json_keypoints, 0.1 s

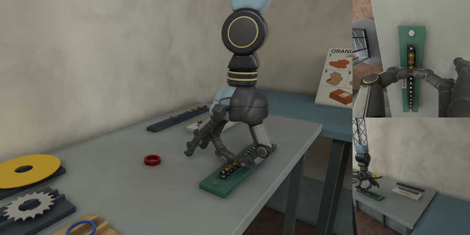R 477 48 891, 0 1 -100, 100 2 0, 5, tips 0 -16 158, 30 109 168, 0 13 160, -30 110 168. Camera 221 524 1159, 65 -70 -30, -74 -68 0
{"arm": {"points": [476.2, 47.4, 1010.8, 464.0, 48.1, 890.8, 489.5, 48.6, 890.9], "thumb": [0.0, -16.1, 157.7], "index": [30.3, 109.4, 167.8], "middle": [0.0, 12.7, 160.2], "ring": [-30.3, 109.9, 168.0]}}

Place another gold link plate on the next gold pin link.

{"arm": {"points": [476.2, 47.5, 1010.7, 464.3, 48.2, 890.6, 489.1, 48.7, 890.7], "index": [30.3, 109.5, 167.7], "middle": [0.0, 13.2, 160.7], "ring": [-30.3, 109.8, 168.1]}}
